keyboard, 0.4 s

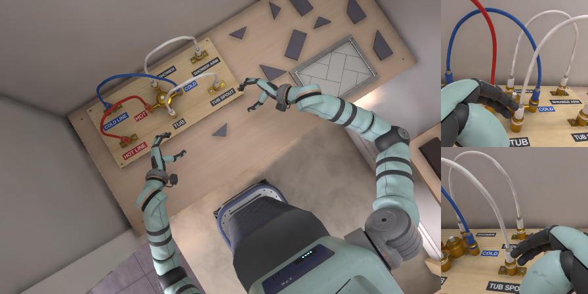R 80 986 245, -70 63 -34, -38 7 92, 60, tips 13 3 104, 17 76 105, 3 75 105. L -141 985 100, 61 61 51, 66 -3 -75, 60, tips 13 -3 105, 18 -76 105, 3 -76 105. Base. Camera 1147, 0 100 9, 100 0 0

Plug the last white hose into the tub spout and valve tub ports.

esc
